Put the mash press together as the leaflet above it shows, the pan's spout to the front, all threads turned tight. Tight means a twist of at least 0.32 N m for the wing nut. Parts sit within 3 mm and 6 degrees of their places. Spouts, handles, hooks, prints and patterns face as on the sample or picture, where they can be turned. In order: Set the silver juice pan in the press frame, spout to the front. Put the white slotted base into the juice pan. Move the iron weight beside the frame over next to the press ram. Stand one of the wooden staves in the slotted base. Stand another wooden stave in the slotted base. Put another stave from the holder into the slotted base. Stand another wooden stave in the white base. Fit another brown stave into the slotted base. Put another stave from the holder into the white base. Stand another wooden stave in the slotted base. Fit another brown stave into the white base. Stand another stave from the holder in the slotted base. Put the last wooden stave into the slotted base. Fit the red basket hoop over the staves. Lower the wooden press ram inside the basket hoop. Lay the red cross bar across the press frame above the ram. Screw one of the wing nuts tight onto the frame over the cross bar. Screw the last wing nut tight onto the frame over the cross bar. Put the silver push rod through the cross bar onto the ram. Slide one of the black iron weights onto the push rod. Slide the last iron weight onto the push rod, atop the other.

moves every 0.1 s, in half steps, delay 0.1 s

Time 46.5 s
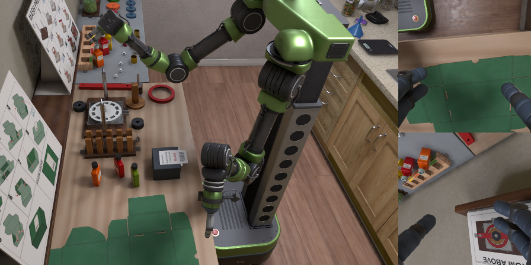C544 R405701599440568543453514413071t500455646i512543647m488543647e493720576 L528746404500600500498500400090t500554645i512447647m488447647e566752467

R502550503e497550500 L502550503e500552500
R502550503e497550500 L502552503e500552500
R502552503e497550500 L504552502e500554500
R501550502e497550500 L503550500e499554498
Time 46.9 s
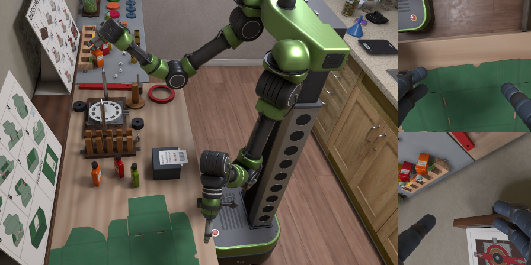C544 R405709600440568543453514413071t500455646i512543647m488543647e493729576 L528755404500600500498500400090t500554645i512447647m488447647e566761467

R503552500e497550500 L503550500e499554498
R503550500e497550500 L501548502e496552498
R503552500e499552498 L501552502e497554500
R502552503e497552500 L501552502e497554500
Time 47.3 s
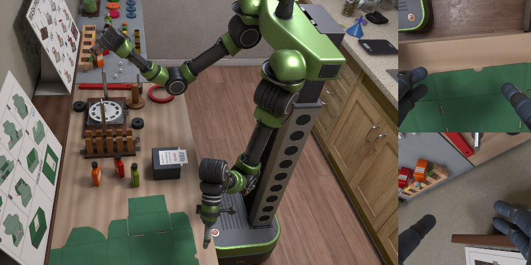C544 R405718599440568543453514413071t500455646i512543647m488543647e493738576 L528763404500600500498500400090t500554645i512447647m488447647e566770467

R502548503e496550498 L501548502e496554498
R502540503e493544498 L501538502e491550492
R501526502e493532498 L501526502e492538493
R501514502 L501514502e494522495
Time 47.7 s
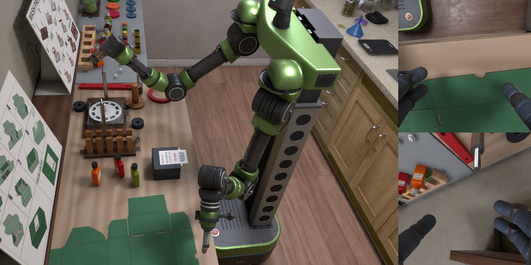C544 R405726600440568543453514413071t500455646i512543647m488543647e493748576 L528772404500600500498500400090t500554645i512447647m488447647e565780466

hold
hold
hold
E499500
E486496
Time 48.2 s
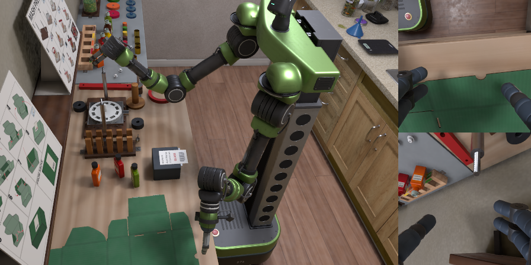C544 R405727600440568543453514413071t500455646i512543647m488543647e493749576 L528772404500600500498500400090t500554645i512447647m488447647e565781465

E461489
E427479
E394470
E369463
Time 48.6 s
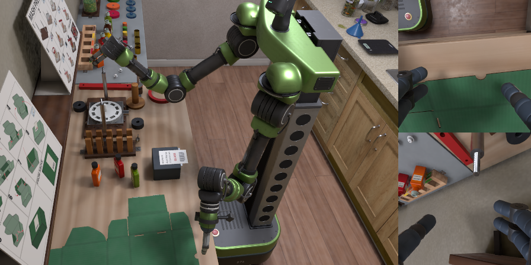C544 R405727600440568543453514413071t500455646i512543647m488543647e493749576 L528773404500600500498500400090t500554645i512447647m488447647e565781465

E354459
E351458
E361461
E383467
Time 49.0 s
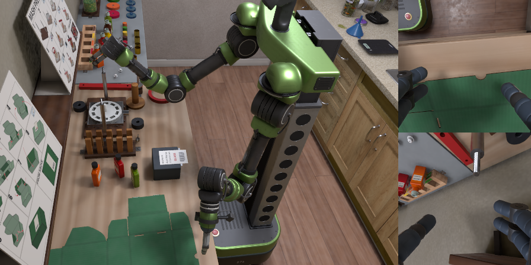C544 R405727600440568543453514413071t500455646i512543647m488543647e493749576 L528773404500600500498500400090t500554645i512447647m488447647e565781465

E415476
hold
hold
hold
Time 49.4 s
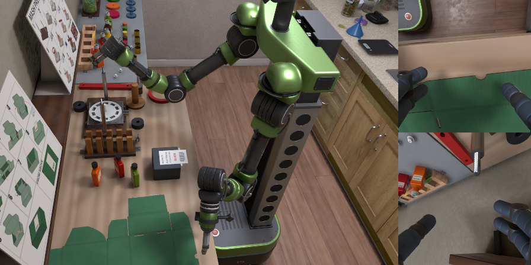C544 R405727600440568543453514413071t500455646i512543647m488543647e493749576 L528773404500600500498500400090t500554645i512447647m488447647e565781465

hold
hold
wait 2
R488522486497492495500
R471548472493482487500
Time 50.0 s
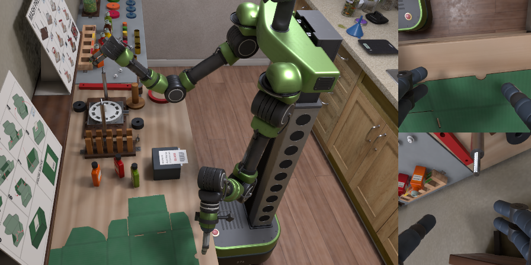C544 R405727600440568543453514413071t500455646i512543647m488543647e493749576 L528773404500600500498500400090t500554645i512447647m488447647e565781465

R452578456489472482500
R440596447487468479500
R434606442488464476500
R432610440489462474500
